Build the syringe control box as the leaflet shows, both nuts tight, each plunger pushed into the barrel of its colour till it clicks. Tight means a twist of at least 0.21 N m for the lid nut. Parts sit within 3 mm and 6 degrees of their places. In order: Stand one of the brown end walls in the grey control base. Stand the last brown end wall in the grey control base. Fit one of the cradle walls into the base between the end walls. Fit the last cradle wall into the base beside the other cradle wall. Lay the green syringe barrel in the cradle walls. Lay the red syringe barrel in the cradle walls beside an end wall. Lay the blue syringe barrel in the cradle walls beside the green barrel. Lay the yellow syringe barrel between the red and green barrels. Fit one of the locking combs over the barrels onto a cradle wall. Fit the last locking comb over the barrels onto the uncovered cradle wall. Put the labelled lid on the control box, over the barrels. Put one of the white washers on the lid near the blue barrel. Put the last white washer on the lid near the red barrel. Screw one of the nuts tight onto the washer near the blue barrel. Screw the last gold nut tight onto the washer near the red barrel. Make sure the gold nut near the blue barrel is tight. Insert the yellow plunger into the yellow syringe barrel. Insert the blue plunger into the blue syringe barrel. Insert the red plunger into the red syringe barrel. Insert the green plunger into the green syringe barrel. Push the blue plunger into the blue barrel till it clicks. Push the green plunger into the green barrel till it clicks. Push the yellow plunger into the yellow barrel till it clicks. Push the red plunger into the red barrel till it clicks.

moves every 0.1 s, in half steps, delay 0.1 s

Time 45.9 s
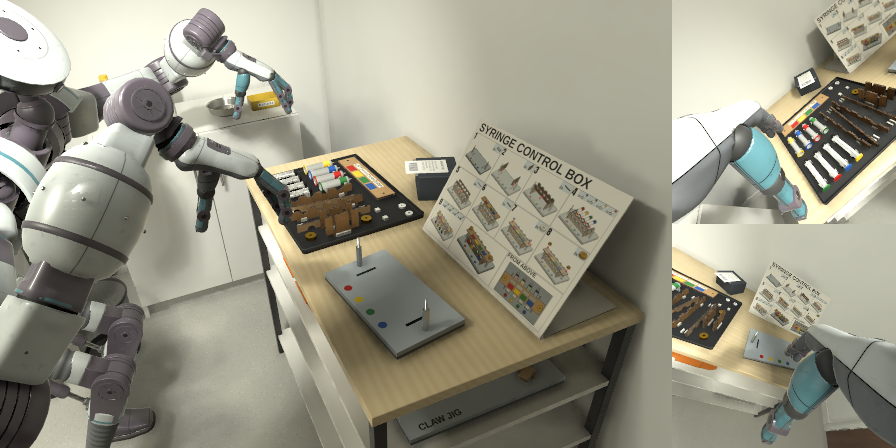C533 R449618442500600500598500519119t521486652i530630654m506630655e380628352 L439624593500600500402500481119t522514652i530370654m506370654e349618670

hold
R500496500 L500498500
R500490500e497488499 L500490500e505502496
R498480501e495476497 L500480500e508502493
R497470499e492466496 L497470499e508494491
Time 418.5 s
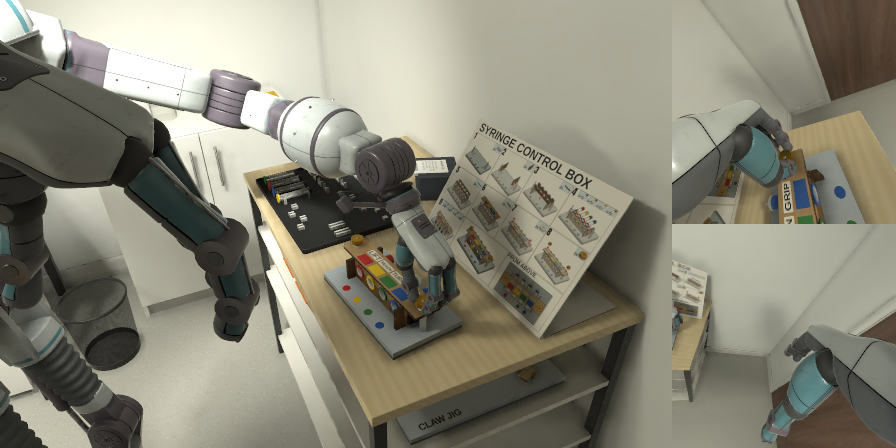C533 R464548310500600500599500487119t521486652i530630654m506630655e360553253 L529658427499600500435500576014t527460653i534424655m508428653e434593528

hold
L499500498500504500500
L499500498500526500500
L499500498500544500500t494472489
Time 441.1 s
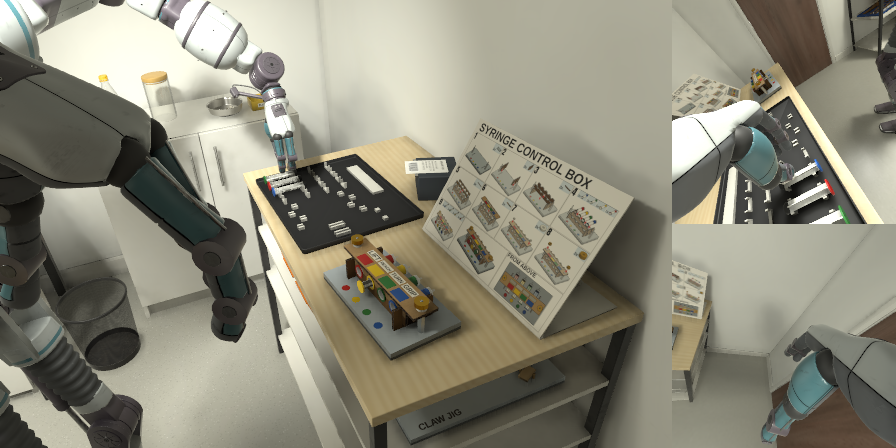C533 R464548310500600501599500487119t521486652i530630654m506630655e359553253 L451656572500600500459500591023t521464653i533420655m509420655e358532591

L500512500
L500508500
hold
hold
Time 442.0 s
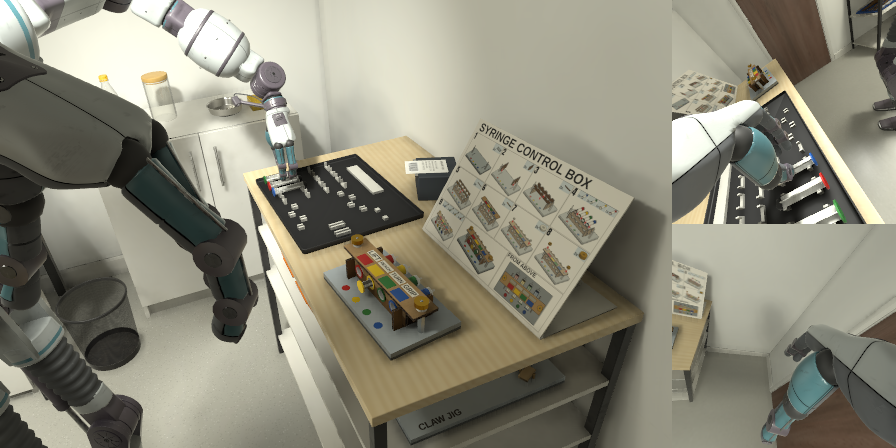C533 R464548310500600501599500487119t521486652i530630654m506630655e359553253 L451662573500600500460500592023t521464653i533420655m509420655e360536591

L500546500
L499538498
L500526500
L500518500
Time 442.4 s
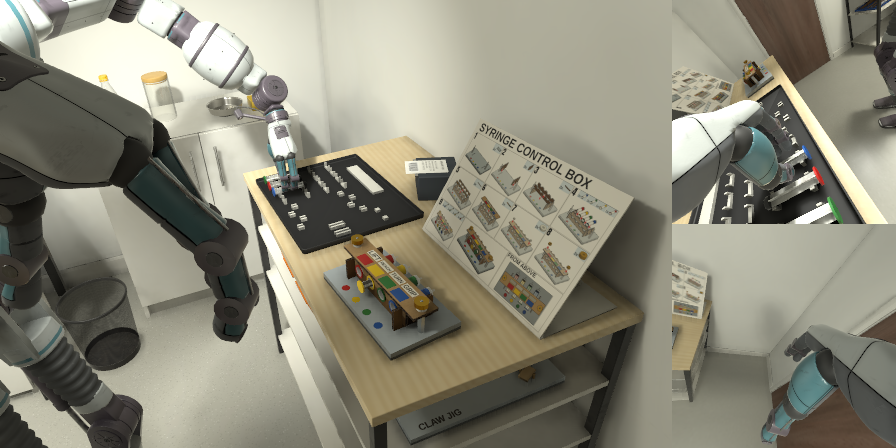C533 R464548310500600500599500487119t521486652i530630654m506630655e359553253 L451672573501600500460500592023t521464653i533420655m509420655e363542590

hold
hold
hold
Lt501496500i500503500m500504500
Lt501495500i500505500m500506500
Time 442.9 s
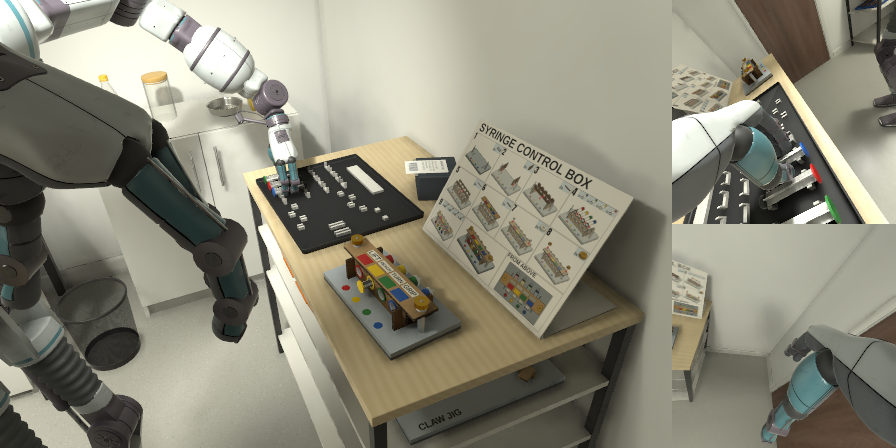C533 R464548310500600501599500487119t521486652i530630654m506630655e359553253 L451674573501600500460500592023t521464653i533421655m509420655e364543590

L500502500
Lt500501500i500505500m500506500
Lt500499500i500501500m500501500
L500500500t500495499i500501499m500502499
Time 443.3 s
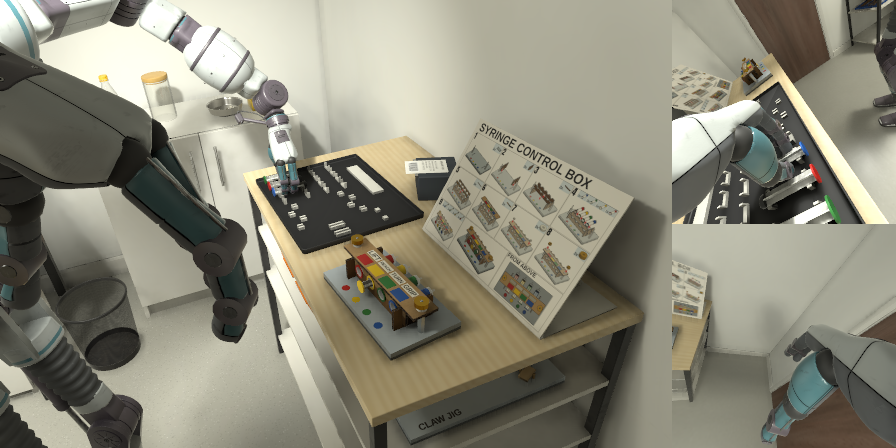C533 R464548310500600501599500487119t521486652i530630654m506630655e359553253 L451674573501600500460500592016t521461653i533425655m509426655e364543590

Lt501490498i500502499m500502498
Lt501489497i500504499m500504498
hold
Li499505499m500505498
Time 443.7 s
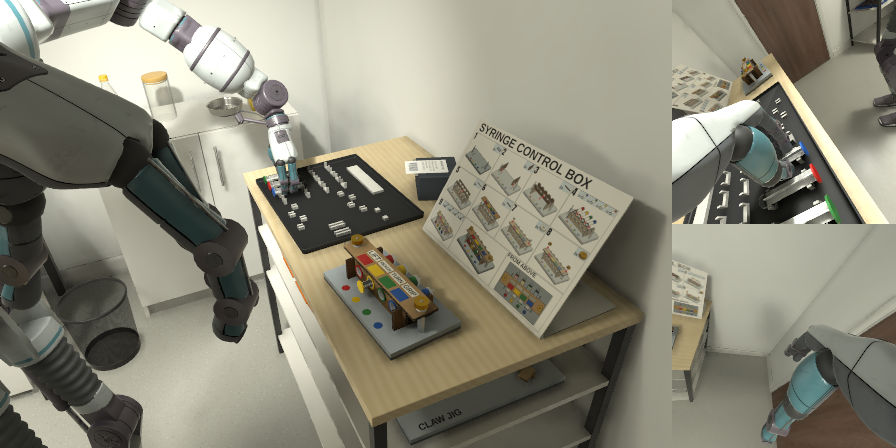C533 R464548310500600501599500487119t521486652i530630654m506630655e359553253 L451674573501600500460500592014t522460653i534426655m509426655e364543590

hold
hold
L500492500
L500484500
L500478500
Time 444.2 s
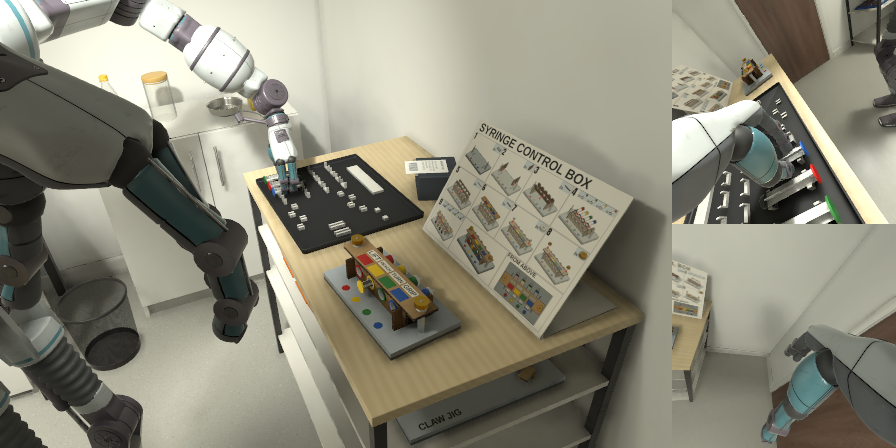C533 R464548310500600501599500487119t521486652i530630654m506630655e359553253 L451673573501600500460500592013t522460653i533426655m510426655e363543590

L499474498
L500458500
L500440500
L504420486
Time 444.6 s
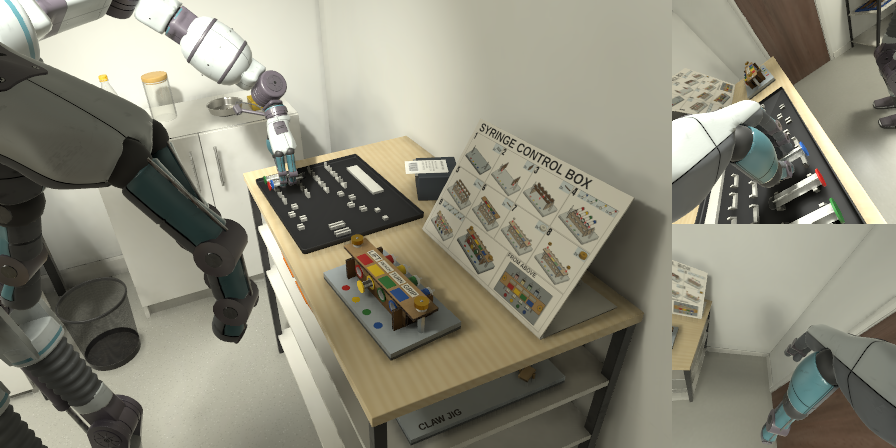C533 R464548310500600500599500487119t521486652i530630654m506630655e359553253 L451666573501600500460500592013t522460653i533426655m510426655e362539591

L508414468
L519434437
L529466408
L534490392499498503500
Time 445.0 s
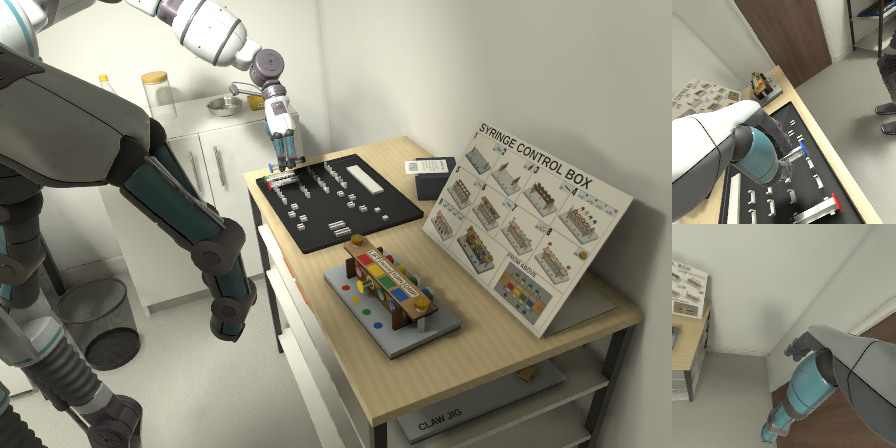C533 R463548310500600501599500487119t521486652i530630654m506630655e359553253 L454651563501600500460500592013t522460653i533426655m510426655e357529591

L535496389
L533496390500498500500
L531496391499498498500
L531496389
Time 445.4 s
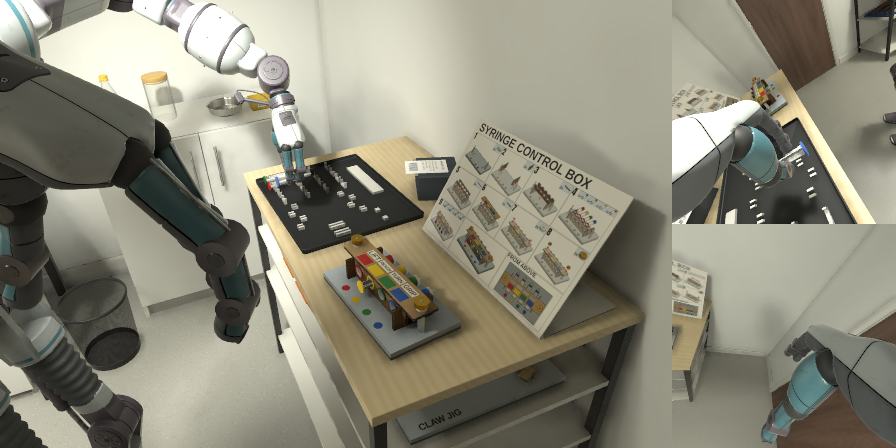C533 R464548310500600500599500487119t521486652i530630654m506630655e359553253 L461650540500600501459499591013t522460653i533426655m510426655e361535591

L533496388
L535496389500498500500
L535496389
L535496389
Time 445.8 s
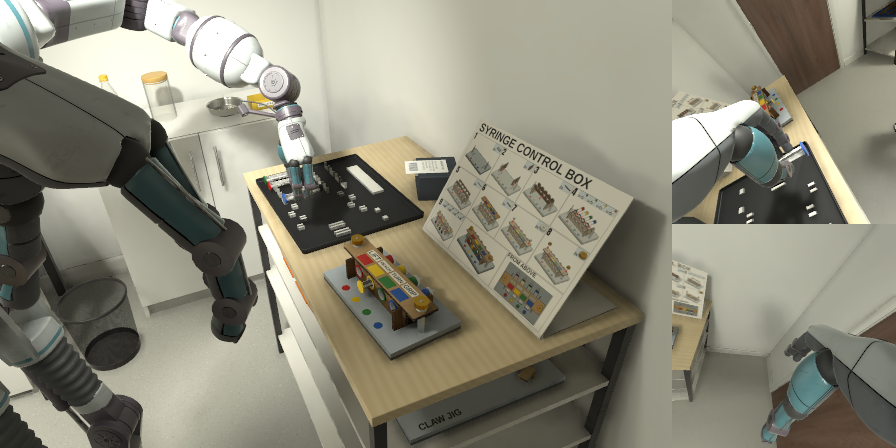C533 R464548310500600500599500487119t521486652i530630654m506630655e359553253 L468649517500600501458499591013t522460653i533426655m510426655e368547589

L533496390497498499500e552562479
L533496390
L533496390
L533494390499498498500
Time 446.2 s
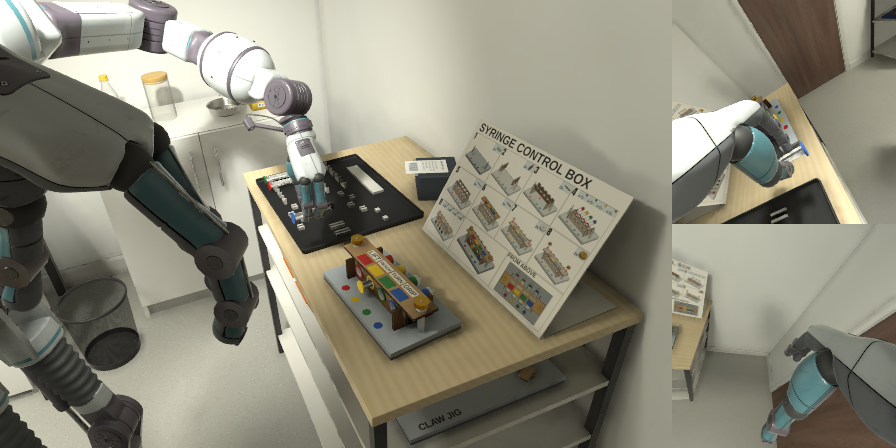C533 R464549310500600500599500487119t521486652i530630654m506630655e360554253 L475649494499600500457500590013t522460653i533426655m510426655e379561584

L531498391
L531498389500498500500
L533496390
L533496390e570552439
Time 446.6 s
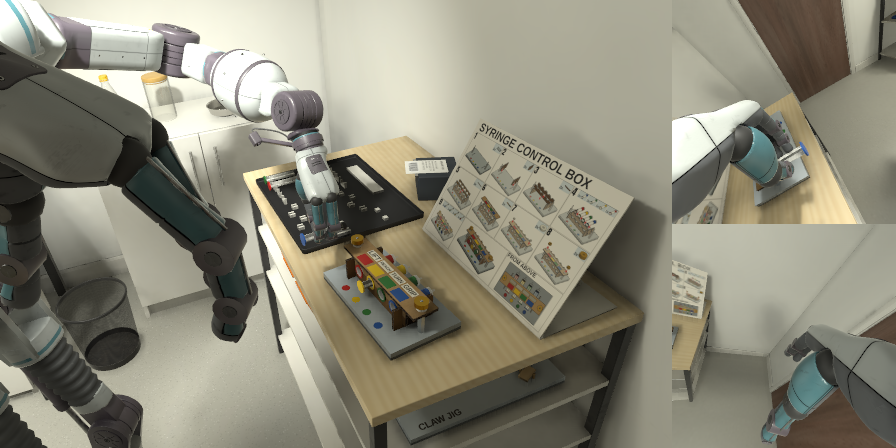C533 R464548310500600500599500487119t521486652i530630654m506630655e360554253 L482648470499600500455500589013t522460653i533426655m510426655e392576575

L533498390499498498500
L535496389
L531500389500498500500
L533496390
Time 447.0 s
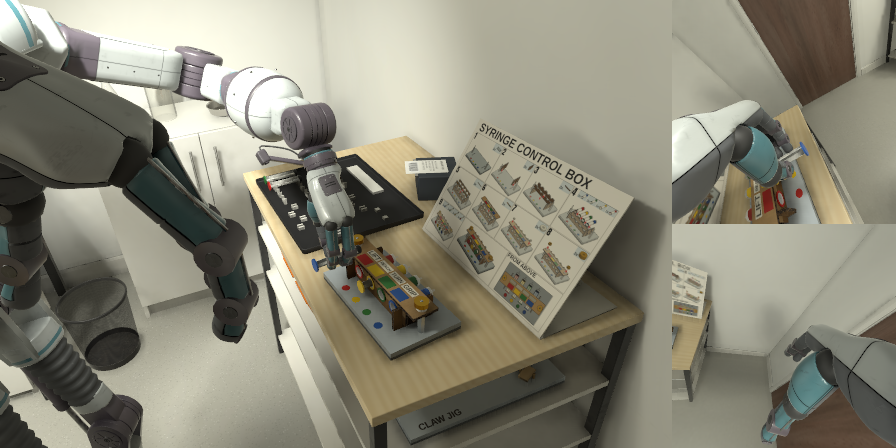C533 R464549310500600500599500487119t521486652i530630654m506630655e360553253 L489648447499600500454500589013t522460653i533426655m510426655e407587561

L533500395
L526522413499498498500
L517546437
L507558470e510526472
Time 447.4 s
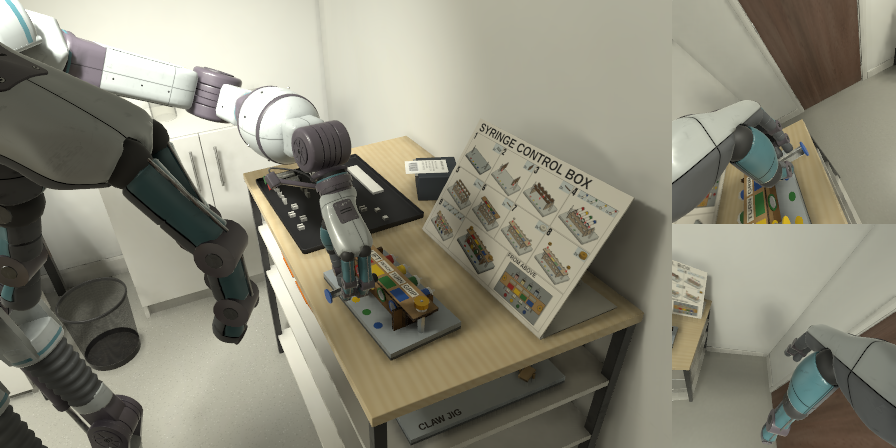C533 R464549310500600500599500487119t521486652i530630654m506630655e360553253 L495650427499600500453499588013t522460653i533426655m510426655e420595544

L502556493e496518489
L499544503e492514496
L499530503
L500518500
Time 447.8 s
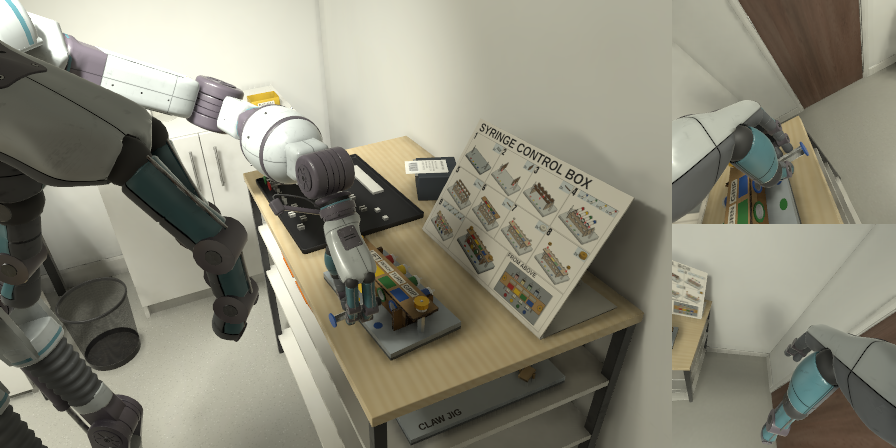C533 R464548310500600500599500487119t521486652i530630654m506630655e360553253 L496660424499600500453500588013t522460653i533426655m510426655e420600540

L500510500
hold
hold
hold
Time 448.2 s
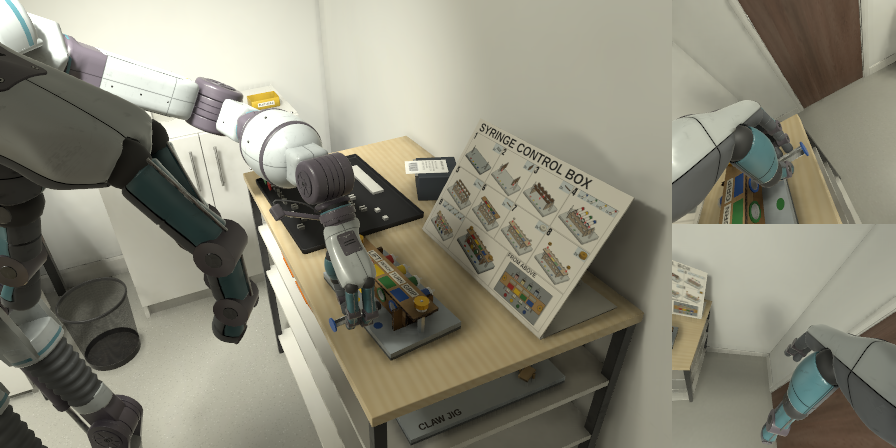C533 R464548310500600501599500487119t521486652i530630654m506630655e360554253 L496663424500600500453500588013t522460653i533426655m510426655e420601540

hold
hold
L507508502
L513516506
L518524509500502500500
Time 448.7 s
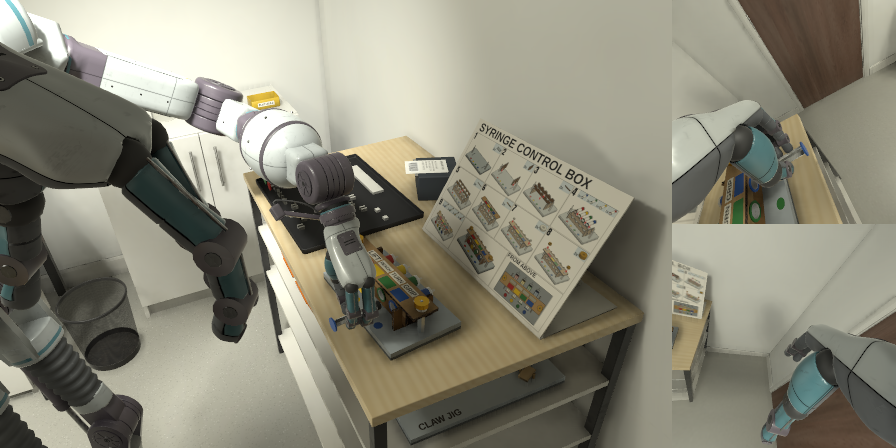C533 R464548310500600501599500487119t521486652i530630654m506630655e360554253 L496663425500600500453500588013t522460653i533426655m510426655e420601540

L520522508
L518516509
L517506507
L515500508
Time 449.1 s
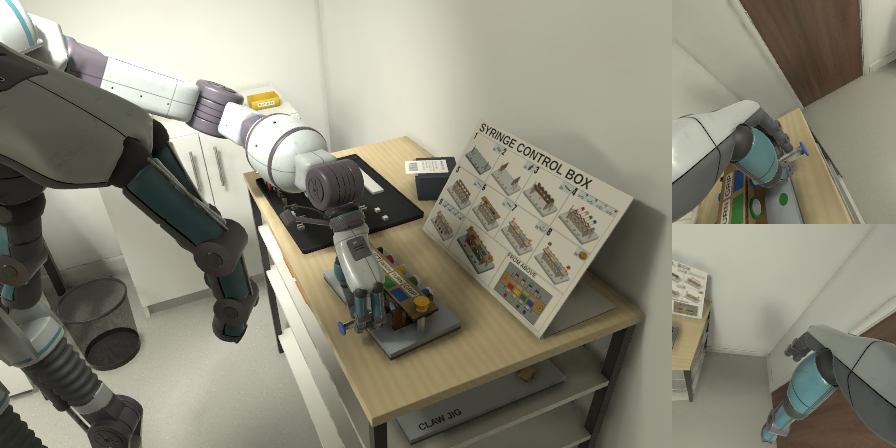C533 R464548310500600500599500487119t521486652i530630654m506630655e360554253 L500667426499600500454500589013t522460653i533426655m510426655e420602538

L512498504
L510500505
L510500505
L513500506
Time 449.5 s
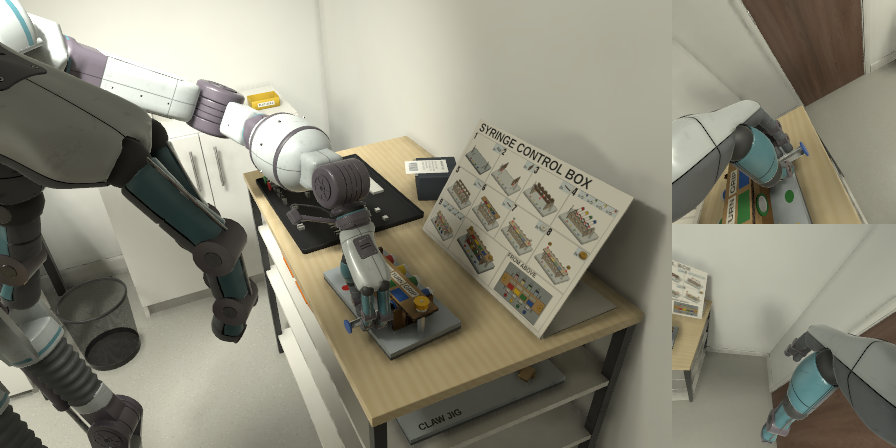C533 R464548310500600500599500487119t521486652i530630654m506630655e360554253 L503667428500600500454500589013t522460653i533426655m510426655e421602538

L515500508
L516500510
L516500510
L510500505
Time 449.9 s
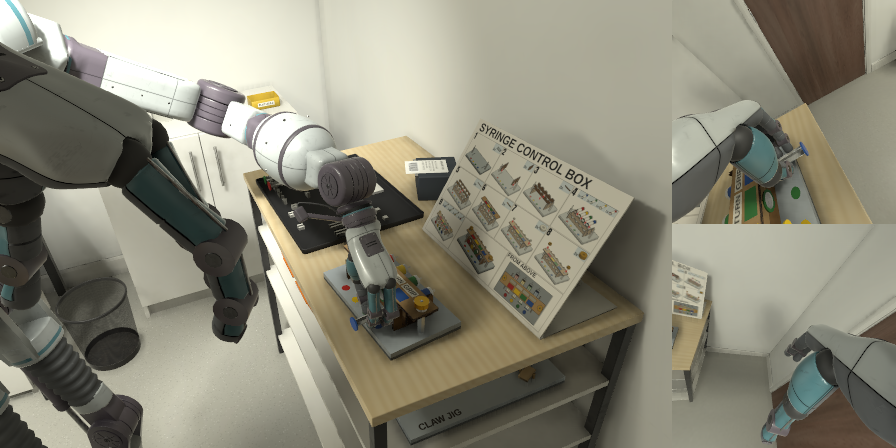C533 R464548310500600500599500487119t521486652i530630654m506630655e360554253 L506667429500600500454500589013t522460653i533426655m510426655e422601537

hold
hold
hold
hold
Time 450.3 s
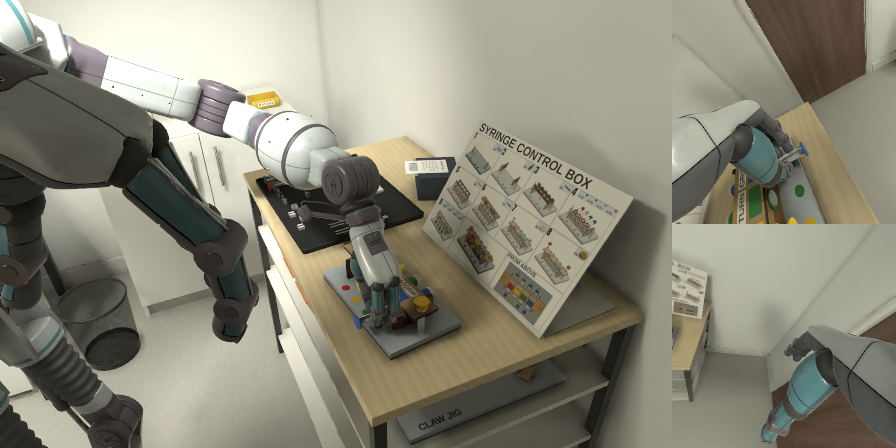C533 R464548310500600501599500487119t521486652i530630654m506630655e360554253 L507667430500600500454500589013t522460653i533426655m510426655e422601537

Lt501495499i500503499m499502499
Lt501500500i500501500m500501500
Lt500501500i500499500m500499500
hold
Lt500501500i500498500m500499500
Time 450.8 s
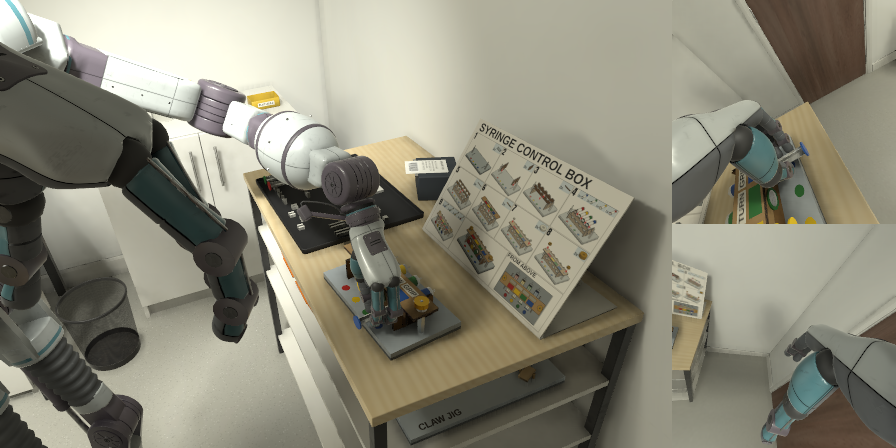C533 R464548310500600501599500487119t521486652i530630654m506630655e360554253 L507667430500600500454500589016t522461653i534425655m509425655e422601537

Lm500498500
Lt500503500i500497500m500497500
Li500496500m500496500
Lt500501500
